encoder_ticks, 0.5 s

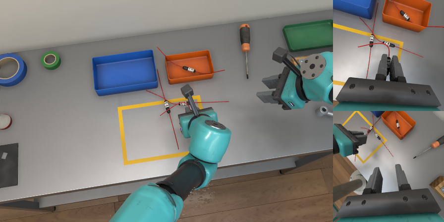R joints 1 31 88 18 42 110, 695 -263 190, 35 50 -79, 82 -58 -1, 34. L joints -26 51 106 -102 34 -62, 702 -73 83, 63 4 -77, 6 -100 0, 11. Camera 422 49 910, 34 -6 -94, -17 -99 0
2058,2401,3044,2249,2528,3295,34,1748,2627,3253,885,2437,1341,11

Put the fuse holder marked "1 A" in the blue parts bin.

2058,2401,3044,2249,2528,3295,34,1743,2625,3108,1097,2557,1226,0
